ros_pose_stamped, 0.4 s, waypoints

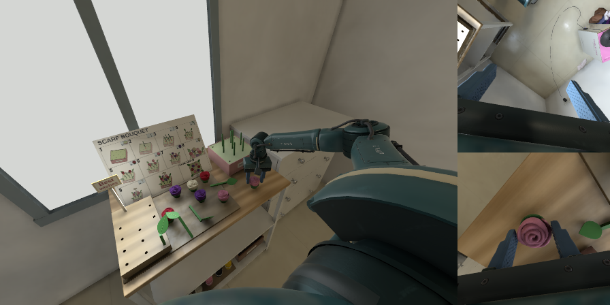R 444 -441 56, 0 0 -100, 51 86 0, 52. L 268 337 359, 0 -1 -100, -48 88 -1, 110. Base. Head -36 37. Camera 100 -51 597, 65 -46 -60, -58 -81 0
right_pose: {position: {x: 0.4436, y: -0.4407, z: 0.0562}, orientation: {x: 0.263, y: 0.965, z: 0.001, w: 0.001}}
right_gripper: {position: 0.0523}
left_pose: {position: {x: 0.2683, y: 0.3370, z: 0.3592}, orientation: {x: 0.245, y: -0.970, z: 0.003, w: 0.002}}
left_gripper: {position: 0.1100}
base: {forward: 0.0000, left: 0.0000, turn_left: 0.000}
head: {pan: -0.621, tilt: 0.647}

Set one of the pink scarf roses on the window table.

right_pose: {position: {x: 0.4436, y: -0.4411, z: 0.0390}, orientation: {x: 0.263, y: 0.965, z: 0.001, w: 0.000}}
right_gripper: {position: 0.0424}
